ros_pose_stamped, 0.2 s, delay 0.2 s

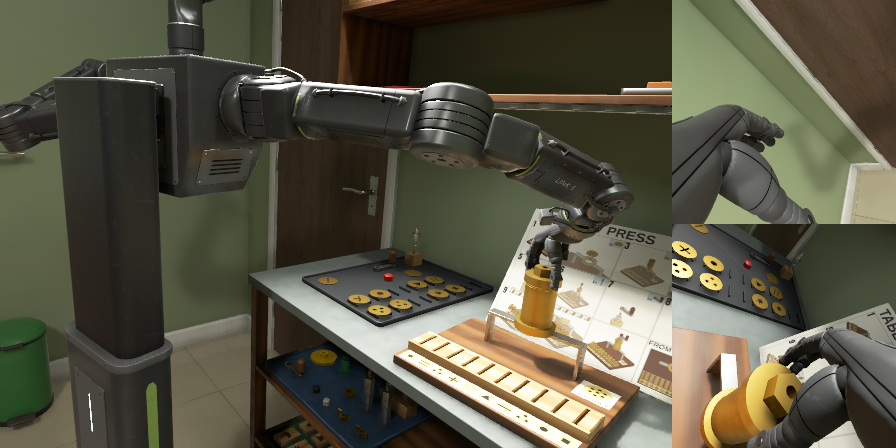R 390 -603 1033, 0 0 -100, 77 64 0, 70, tips 12 -2 105, 20 80 105, 5 80 105, -8 34 55, -17 32 49. L 293 608 1242, 31 14 -94, -85 -40 -34, 81, tips 13 10 103, 18 -89 104, 3 -90 105, -11 -90 102, -24 -88 86. Base. Camera -476 -766 1304, 78 58 -24, 61 -79 6
right_pose: {position: {x: 0.3902, y: -0.6033, z: 1.0327}, orientation: {x: -0.422, y: -0.907, z: -0.001, w: 0.002}}
right_gripper: {position: 0.0698}
right_thumb: {thumb_x: 0.0124, thumb_y: -0.0020, thumb_z: 0.1045}
right_index: {index_x: 0.0203, index_y: 0.0803, index_z: 0.1051}
right_middle: {middle_x: 0.0053, middle_y: 0.0804, middle_z: 0.1050}
right_ring: {ring_x: -0.0079, ring_y: 0.0338, ring_z: 0.0555}
right_little: {little_x: -0.0175, little_y: 0.0322, little_z: 0.0491}
left_pose: {position: {x: 0.2934, y: 0.6076, z: 1.2415}, orientation: {x: -0.830, y: 0.530, z: -0.093, w: 0.145}}
left_gripper: {position: 0.0806}
left_thumb: {thumb_x: 0.0126, thumb_y: 0.0104, thumb_z: 0.1033}
left_index: {index_x: 0.0177, index_y: -0.0891, index_z: 0.1042}
left_middle: {middle_x: 0.0033, middle_y: -0.0896, middle_z: 0.1052}
left_ring: {ring_x: -0.0105, ring_y: -0.0901, ring_z: 0.1021}
left_little: {little_x: -0.0237, little_y: -0.0879, little_z: 0.0857}
base: {forward: 0.0000, left: 0.0000, turn_left: 0.000}

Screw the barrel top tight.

right_pose: {position: {x: 0.3898, y: -0.6019, z: 1.0322}, orientation: {x: -0.422, y: -0.907, z: -0.001, w: 0.002}}
right_gripper: {position: 0.0617}
right_thumb: {thumb_x: 0.0124, thumb_y: 0.0030, thumb_z: 0.1045}
right_index: {index_x: 0.0203, index_y: 0.0743, index_z: 0.1051}
right_middle: {middle_x: 0.0053, middle_y: 0.0754, middle_z: 0.1050}
right_ring: {ring_x: -0.0079, ring_y: 0.0338, ring_z: 0.0557}
right_little: {little_x: -0.0175, little_y: 0.0332, little_z: 0.0501}
left_pose: {position: {x: 0.2934, y: 0.6077, z: 1.2415}, orientation: {x: -0.830, y: 0.530, z: -0.093, w: 0.145}}
base: {forward: -0.0001, left: -0.0002, turn_left: 0.000}
